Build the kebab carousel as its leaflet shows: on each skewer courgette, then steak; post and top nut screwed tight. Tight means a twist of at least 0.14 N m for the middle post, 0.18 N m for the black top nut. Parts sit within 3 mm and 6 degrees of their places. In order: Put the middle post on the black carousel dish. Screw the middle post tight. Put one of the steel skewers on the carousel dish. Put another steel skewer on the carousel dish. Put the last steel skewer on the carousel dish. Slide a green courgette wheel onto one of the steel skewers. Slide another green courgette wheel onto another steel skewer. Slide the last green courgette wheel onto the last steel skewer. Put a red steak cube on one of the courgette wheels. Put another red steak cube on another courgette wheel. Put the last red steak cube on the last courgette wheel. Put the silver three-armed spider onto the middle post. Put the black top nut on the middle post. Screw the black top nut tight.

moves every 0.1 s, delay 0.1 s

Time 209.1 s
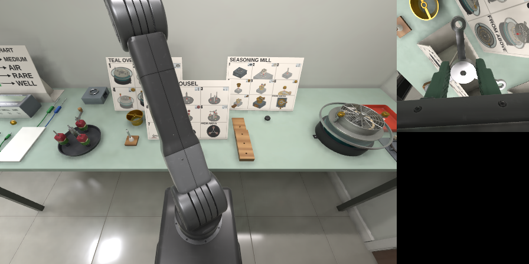C550 R439601437500600500541500591035e468531349 E500550

R458516474500488501500
R457517474500488500500
R457517474500488500500
R458518475500488500500
R458517475500488501500
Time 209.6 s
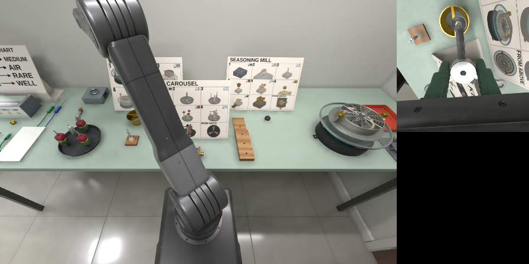C550 R416611424500600500519500598035e458532344 E500550

R457518474500487501500
R457518474500487500500
R457517474500488500500
R457517474500488501500
R458517474500488501500
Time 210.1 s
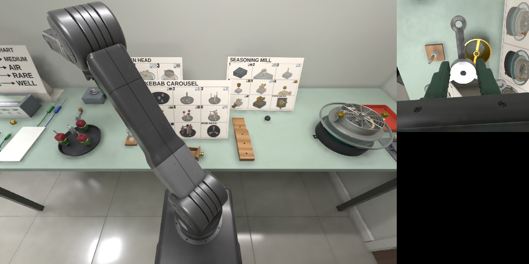C550 R391621411500600500495500600035e445537340 E500550

R458517474500488500500
R457518474500488500500
R457518475500488501500
R458517475500488501500
R458517474500487500500
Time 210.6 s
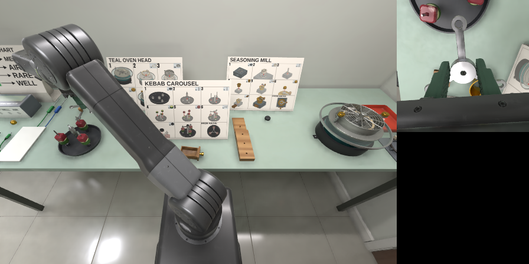C550 R367632397500600500473500596035e431546336 E500550

R458518474500487500500
R460519476500489501500
R465519479500490501500
R477519485500493501500
R490517493
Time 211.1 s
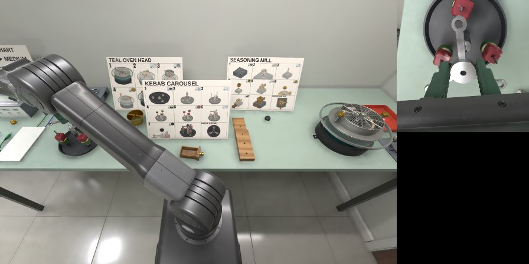C550 R347643386500600500454500589035e419558332 E500550

R498510498
R501502499500500500500
hold
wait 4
R501498500
hold
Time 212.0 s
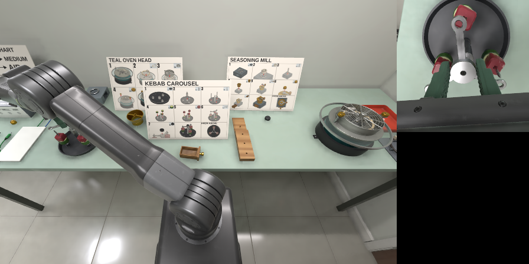C550 R346646386500600500454500589035e417560332 E500550

hold
hold
R501504502
R500508504501499500500
R500506503
hold
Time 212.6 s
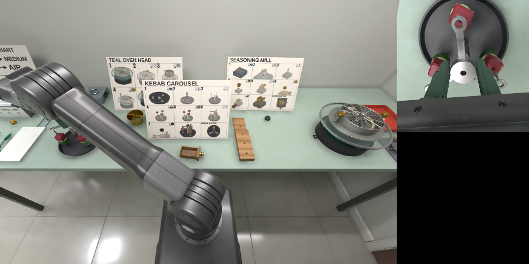C550 R346648387500600500453500588035e417562333 E500550

hold
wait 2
R501500499
R501502499
R501504499
R501504499
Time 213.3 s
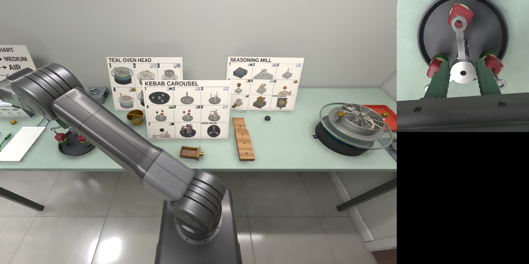C550 R346649387500600500453500588035e416562333 E500550

R501504499
R501503499
R501504499
R501504499
R501504499
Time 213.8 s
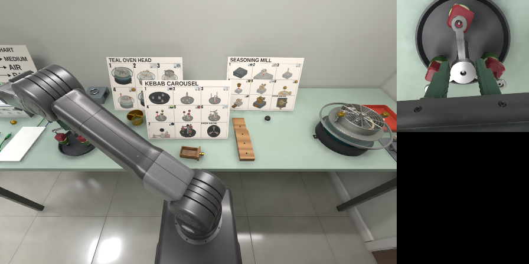C550 R346652387500600500453500588035e416563333 E500550

R501504499
R501504499
R501504499
R501503499
hold
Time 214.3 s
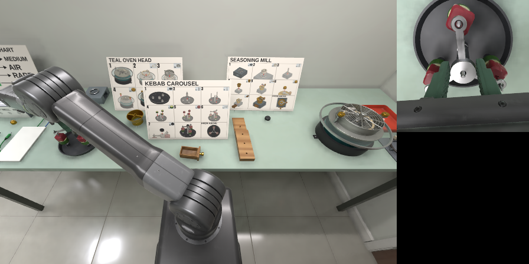C550 R346655387500600500453500588035e415564334 E500550

hold
R501499499
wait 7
R501499499500500500514
R501499499500500500509
hold
hold
hold
hold
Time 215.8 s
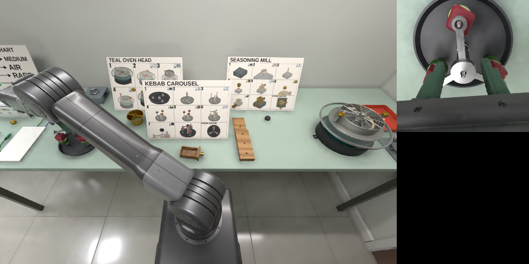C550 R346655387500600500453500588044e415565334 E500550

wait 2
R503488499
R508478499
R523474498500501501500
R538476497
R548478496500500500500
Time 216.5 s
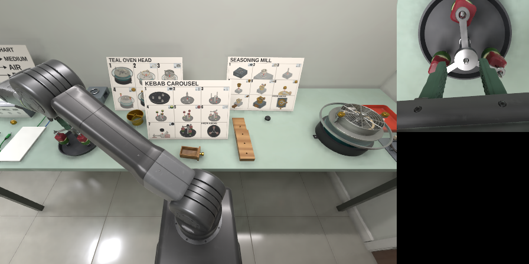C550 R353646387499600500454499589044e423553332 E500550

R552482495
R553483496
R552484496
R552484496
R552484496
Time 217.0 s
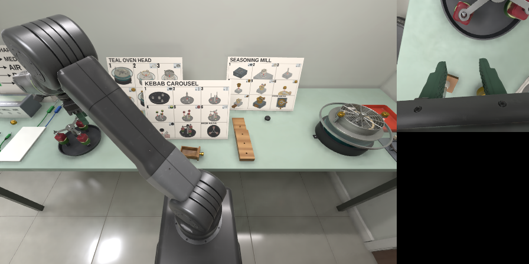C550 R380637385499600500453499588044e442533328 E500550

R553484496
R553484496
R553485497
R554487499
R554489501
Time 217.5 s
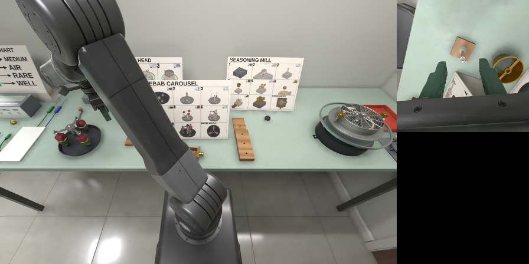C550 R409629383499600500453499588044e461520322 E500550

R554490502
R554492504
R554494505
R554495507
R554497508
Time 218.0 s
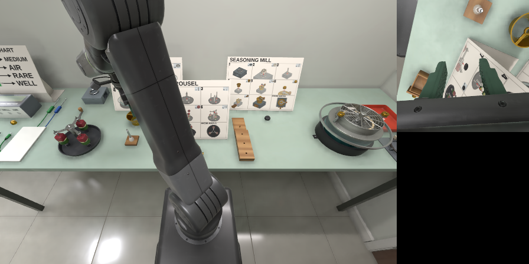C550 R438625385499600500453500588044e477514318 E500550

R554498509
R554499510
R554500510
R554500510
R554499510
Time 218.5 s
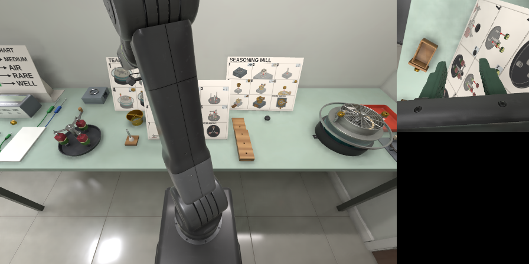C550 R467625390499600500453500588044e487512317 E500550

R554499511
R554500511
R554500511
R554499511
R554500510
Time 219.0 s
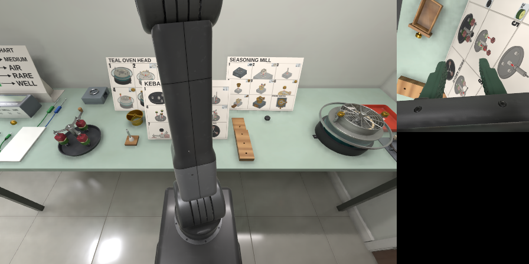C550 R496625395499600500453500588044e494512320 E500550

R554500510
R554499511
R554499511
R554500511
R553500511
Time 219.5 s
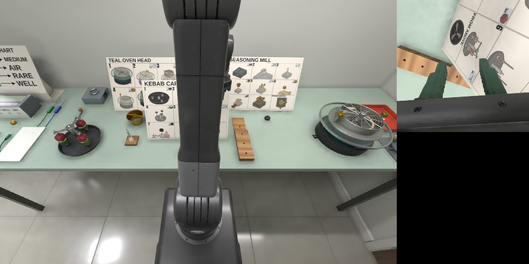C550 R525624400499600500453500588044e503515328 E500550

R553500510
R553501510
R553503511
R552506513
R550510514
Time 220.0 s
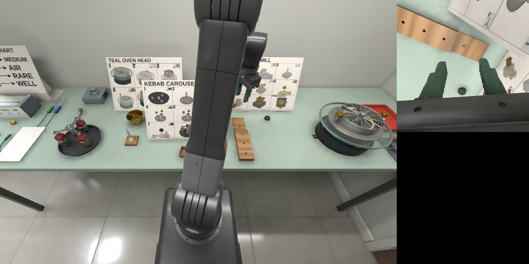C550 R554626406499600500453500588044e516521339 E500550

R548514515
R547518516
R545522518
R542525519
R539528520
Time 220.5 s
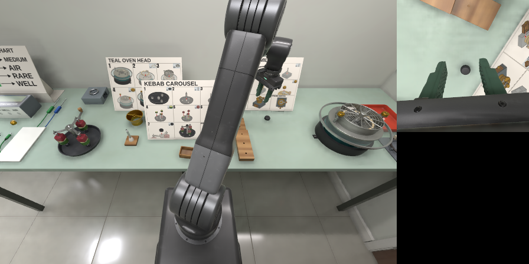C550 R580636416499600500453500588044e531535354 E500550

R536530520
R533532520
R528531518
R518527511
R507521504
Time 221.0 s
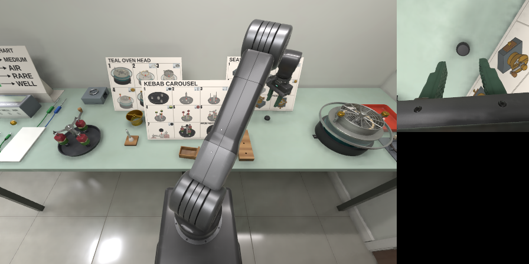C550 R599653426499600499453500588044e544553365 E500550

R500510501
R499502500
hold
hold
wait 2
R497499499
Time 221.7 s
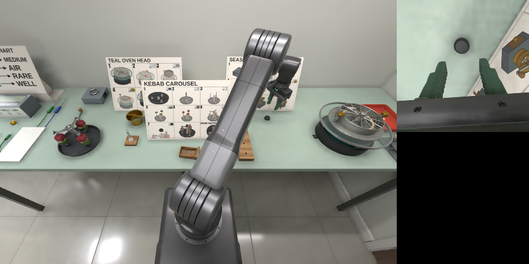C550 R600657427500600500453500588044e545555366 E500550

R496499499
hold
hold
R500508498
R500518498
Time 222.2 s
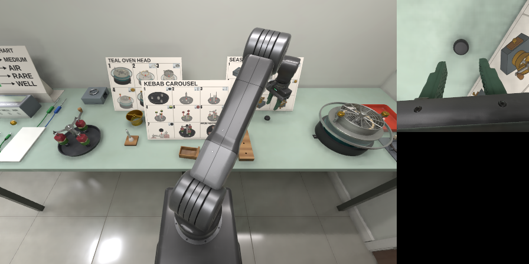C550 R600658427500600500453500588044e545555367 E500550

R500528498
R500532498
R501533498
R501530498
R500524498
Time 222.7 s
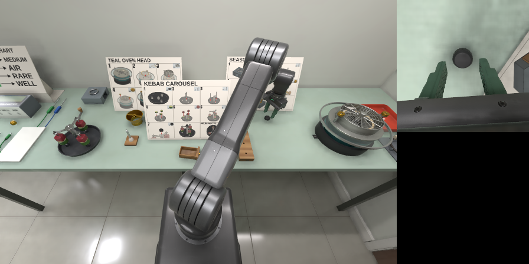C550 R600676426500600500453500588044e548564371 E500550

R499516499
R499507500
R499502499
hold
R499499499
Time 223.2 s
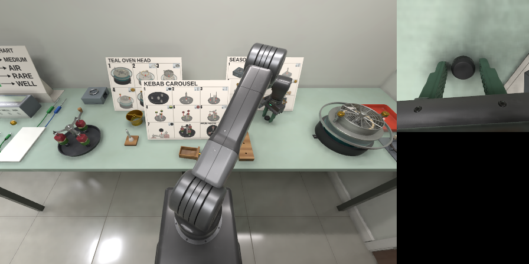C550 R600680426500600500453500588044e548567372 E500550

R499499499500500500482
hold
hold
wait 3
R499496499500500500494
R496487498
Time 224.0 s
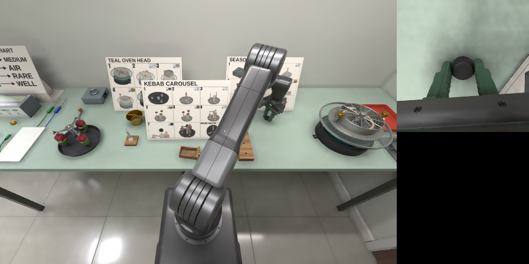C550 R600680426500600500453500588031e548566372 E500550

R492477495
R480471487
R468470479
R461471474
R460472473
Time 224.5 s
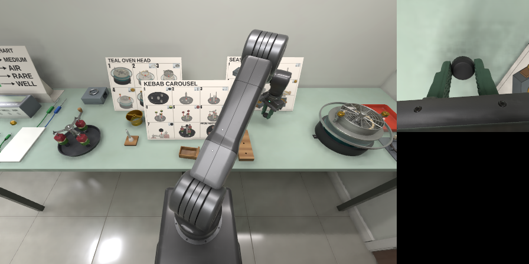C550 R590668420500600500453500588031e539549364 E500550

R459473473
R459474473
R459474473
R459473473
R459473473500499500500
